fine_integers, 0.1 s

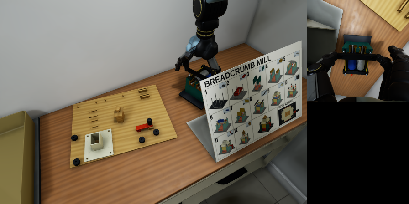R 684 -100 156, 2 0 -100, 96 27 2, 109, tips 0 -70 176, 30 94 176, 0 63 178, -30 104 173. Base. Camera 220 311 653, 62 -25 -74, -45 -89 -8
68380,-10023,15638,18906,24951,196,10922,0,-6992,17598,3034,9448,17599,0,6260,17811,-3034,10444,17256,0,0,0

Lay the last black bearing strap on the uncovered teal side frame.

68394,-10039,15092,18875,24967,169,9373,0,-5529,17697,3034,9422,17575,0,4095,17805,-3034,10827,16981,2,-1,-1
